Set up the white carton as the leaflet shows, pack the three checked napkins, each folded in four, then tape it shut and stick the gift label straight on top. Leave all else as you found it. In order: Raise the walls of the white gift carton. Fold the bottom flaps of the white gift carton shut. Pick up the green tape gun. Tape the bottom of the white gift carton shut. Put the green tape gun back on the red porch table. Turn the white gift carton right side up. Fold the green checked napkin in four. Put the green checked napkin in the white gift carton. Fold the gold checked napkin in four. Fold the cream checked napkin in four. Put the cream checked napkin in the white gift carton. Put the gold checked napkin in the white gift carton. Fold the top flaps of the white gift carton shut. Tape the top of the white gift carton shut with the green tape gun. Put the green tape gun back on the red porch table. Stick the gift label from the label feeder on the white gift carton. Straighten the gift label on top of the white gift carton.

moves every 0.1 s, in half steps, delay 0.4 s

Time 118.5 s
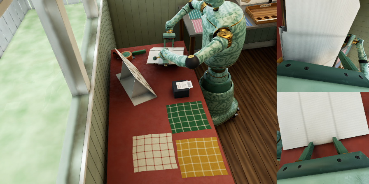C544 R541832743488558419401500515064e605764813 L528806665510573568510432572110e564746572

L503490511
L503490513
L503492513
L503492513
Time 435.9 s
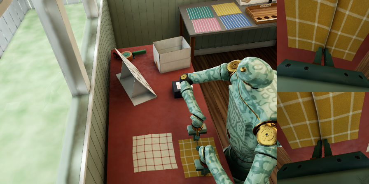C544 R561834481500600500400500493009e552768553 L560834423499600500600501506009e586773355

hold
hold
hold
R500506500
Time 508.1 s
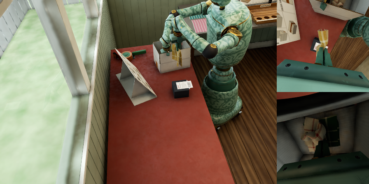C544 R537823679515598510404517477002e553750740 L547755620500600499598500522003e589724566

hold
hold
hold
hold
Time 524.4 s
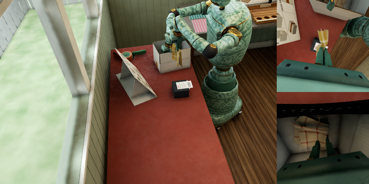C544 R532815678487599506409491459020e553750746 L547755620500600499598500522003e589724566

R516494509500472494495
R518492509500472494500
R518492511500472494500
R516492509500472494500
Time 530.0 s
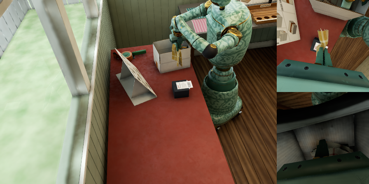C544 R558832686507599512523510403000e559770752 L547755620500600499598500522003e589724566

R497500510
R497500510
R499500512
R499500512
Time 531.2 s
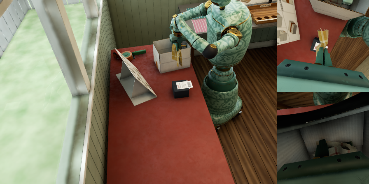C544 R557832692506599512523510403000e560770758 L547755620500600499598500522003e589724566

R500482500
R499462498
R499456496
R500456494
R496446491499500502500
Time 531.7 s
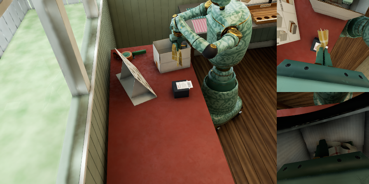C544 R557831693507599512523510403000e560770758 L547755620500600499598500522003e589724566

R495436488498500501500
R496432486496500501500
R496430486496500501500
R496432486496500501500
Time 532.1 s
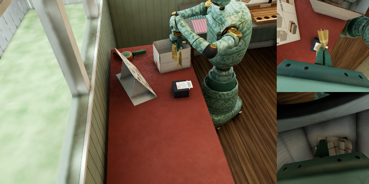C544 R556821692506599512523510403000e558763758 L547755620500600499598500522003e589724566

R495432488495502503510
R498430493495506503507
R502428501495510503508
R505428504495512503500
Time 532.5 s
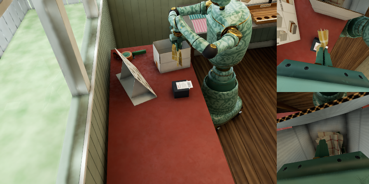C544 R555807689505600509523507403000e555753757 L547755620500600499598500522003e589724566

R505426504495512503504e504452514
R505424504495512503500
R504430507495514503500
R507456519498522501500
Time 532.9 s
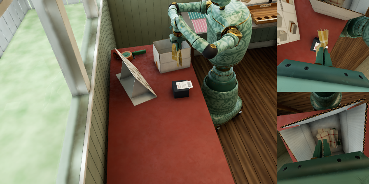C544 R554791688502600505517504402006e554741758 L547755620500600499598500522003e589724566

R512482530500530500503
R512492537500534500500
R512494539500534500500
R512494539500534500500
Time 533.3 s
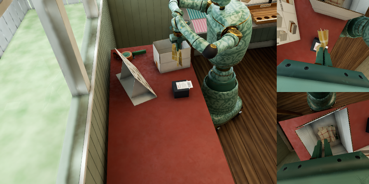C544 R555776689500600500506500400010e556730761 L547755620500600499598500522003e589724566

R512492537500534500500
R512492537501536498500
R512492537501536498503
R512492539500534500500
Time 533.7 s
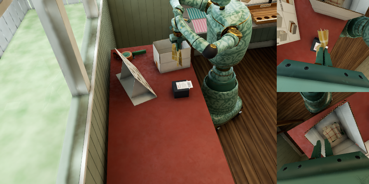C544 R558774698500600500480500402013e559725769 L547755620500600500598500522003e589724566

R514494539500534500500
R514494537501534498500
R512492537501534498503
R512492537500534500500
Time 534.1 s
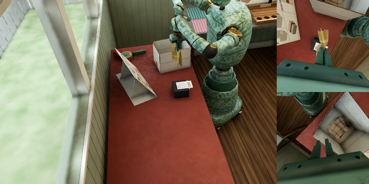C544 R560772706500600500454500411016e564721777 L547755620500600500598500522003e589724566

R512494537502534501500
R512494537502534499500
R512494537501534498500
R510496532500536500500
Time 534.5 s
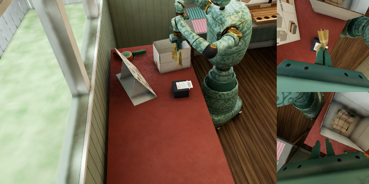C544 R563771714500600500432500427019e570718786 L547755620500600500598500522003e589724566

R509500527500536500500
R509502526500536500500
R510504524500538500500
R508504523501538498500
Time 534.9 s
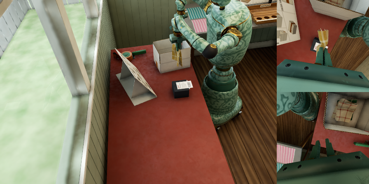C544 R566770723500600500415500447019e577717793 L547755620500600500598500522003e589724566

R507502525501536498500
R507502525500536500500
R509504526502538501500
R509504526502538499500
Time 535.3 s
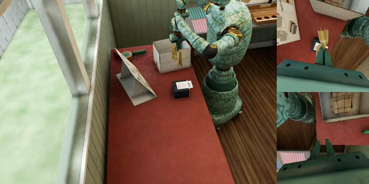C544 R567771728500600499403500474019e582716799 L547755620500600499598500522003e589724566

R508502523500536500500
R508502523500536500500
R508502523500534500500
R506502514500522500500
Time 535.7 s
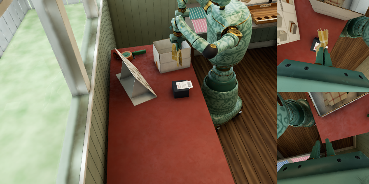C544 R569772734500600500400500503019e588717803 L547755620500600499598500522003e589724566

hold
hold
hold
hold
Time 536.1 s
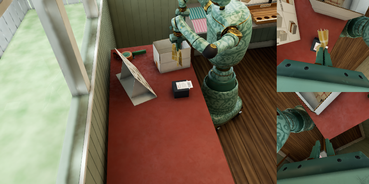C544 R571772739500600500404500529019e593719808 L547755620500600499598500522003e589724566

hold
hold
hold
hold
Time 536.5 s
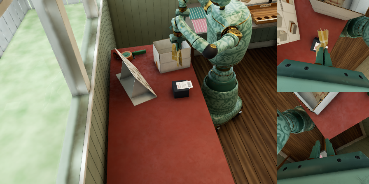C544 R571772739500600500405500530019e594719808 L547755620500600499598500522003e589724566

hold
hold
hold
R497498489500484500503
R494496477500470500504
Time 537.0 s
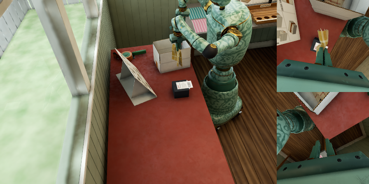C544 R571772739500600500404500530019e594719808 L547755620500600499598500522003e589724566

R492496471500464500500
R494496471500464500500
R493496473500464500500
R493496473500466500503
R491496473499466502500
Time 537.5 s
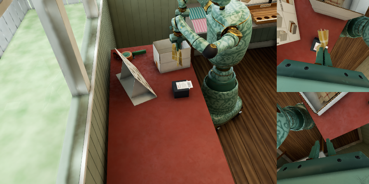C544 R570772736500600500401500515023e591718806 L547755620500600499598500522003e589724566

R491496473499464502500
R494496471500464500500
R493496473500466500503
R493496473499466502500
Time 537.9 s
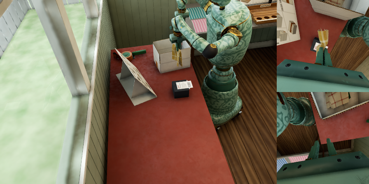C544 R568771729501600500401501488026e584716801 L547755620500600499598500522003e589724566

R493496473499464502500
R493496473500464500500
R492498471500466500500
R489502466499466502500
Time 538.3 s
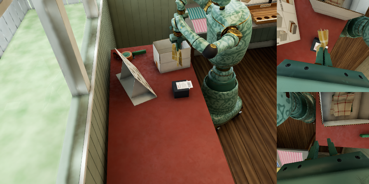C544 R566770723500600501408501461029e578716795 L547755620500600499598500522003e589724566

R488506463498466501503
R488506461496466501500
R488506461498464501500
R486508463498464501500
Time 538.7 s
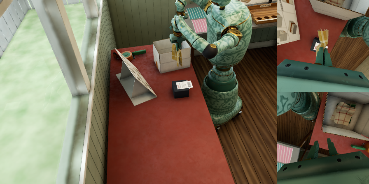C544 R564770716500600501422500437029e573716789 L547755620500600499598500522003e589724566

R486508461496466501500
R488506461496466501500
R488508461497464503503
R486508461497464503500
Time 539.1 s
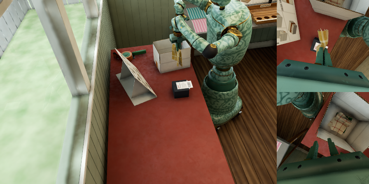C544 R561772708500600499442499418032e567719782 L547755620500600499598500522003e589724566

R486508461498466501500
R488506461496466501500
R488506461496466501500
R488508461498466501500
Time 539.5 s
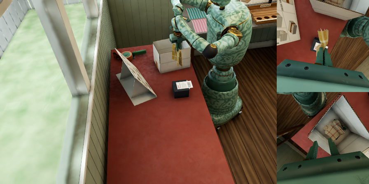C544 R558774699500600497467497406035e561724774 L547755620500600499598500522003e589724566

R488512463498468501500
R491530474496476501500
R494548486494486500500
R496556491496490501500
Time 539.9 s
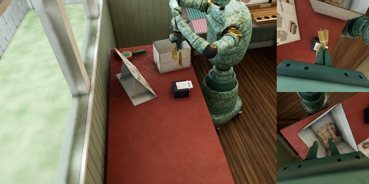C544 R554775690501600494493495400035e557729766 L547755620500600499598500522003e589724566

R496556491495492503500
R497558489495492503500
R497558489496492501500
R495558488494492500500
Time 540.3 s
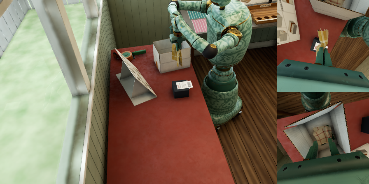C544 R552783685502600492509492401035e555737761 L547755620500600499598500522003e589724566

R494556490494492500500
R496558491496490501500
R497552489496492501500
R498532493498496501500
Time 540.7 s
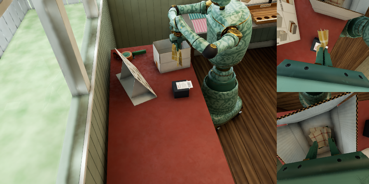C544 R551796682502599488516488402035e555749760 L547755620500600499598500522003e589724566

hold
hold
hold
hold
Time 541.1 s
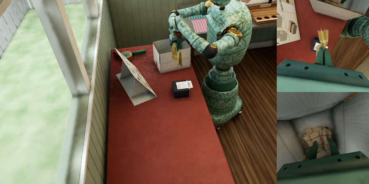C544 R550808680503599485522485404035e557760760 L547755620500600499598500522003e589724566

hold
R503512497498500499500
R505524491496502499500
R507528490495504496500
R507530490495504496500
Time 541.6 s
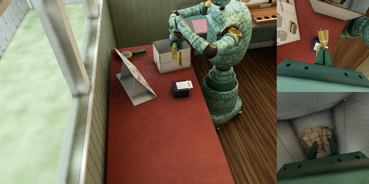C544 R550809680503599485522485404035e557761760 L547755620500600499598500522003e589724566

R505530491494502498500e511534497
R505528491496502499500e511534497
R504526493498502499500e509524498
R503524497498500501497
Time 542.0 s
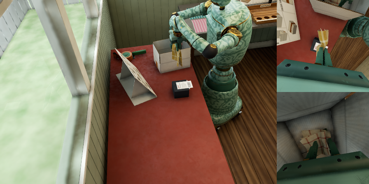C544 R551814678504598482520482404035e559765759 L547755620500600499598500522003e589724566

R502522499
R502522499500500500500
R501524498
R501522498
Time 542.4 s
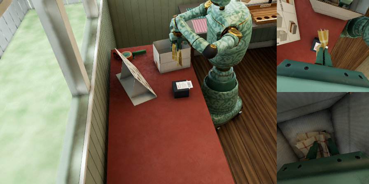C544 R552820676505598480518479404035e561772759 L547755620500600499598500522003e589724566

R502512501
hold
hold
R500500500500500500490
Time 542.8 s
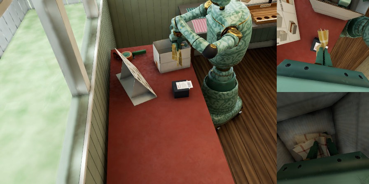C544 R552826676505598479519479404032e562775758 L547755620500600499598500522003e589724566

hold
hold
hold
R502498501500500500490
hold
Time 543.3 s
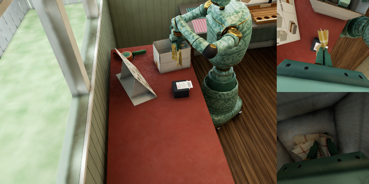C544 R552827676505598479519479404032e563776758 L547755620500600499598500522003e589724566

hold
hold
R500498500500500500494
R500498500500500500494
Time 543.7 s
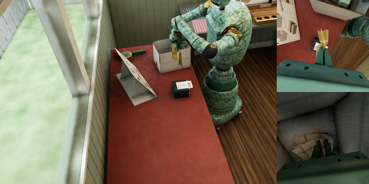C544 R552827676505598479519479404012e563776758 L547755620500600499598500522003e589724566

R500500500500500500495
hold
hold
hold
hold
